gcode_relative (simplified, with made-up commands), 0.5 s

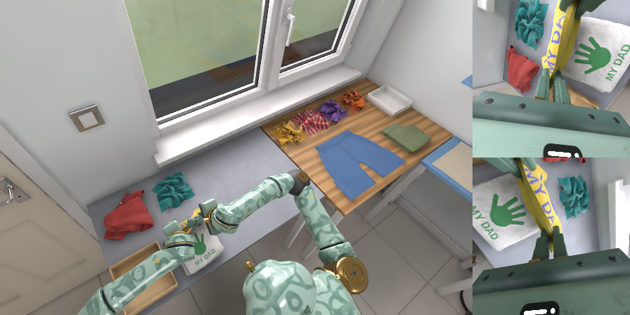R 563 8 183, 57 13 -81, 82 -9 56, 8. L 558 110 182, 57 -12 -81, -82 -9 -56, 8. Base. Camera 188 162 1049, 49 -37 -79, -56 -83 5

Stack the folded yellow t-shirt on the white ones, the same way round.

T1 G91 G1 X-18.0 Y0.5 Z-12.2 A0.7 B-0.4 C-0.5 S4.4
T2 G91 G1 X-19.8 Y-0.2 Z-12.1 A0.0 B0.0 C0.0 S6.1
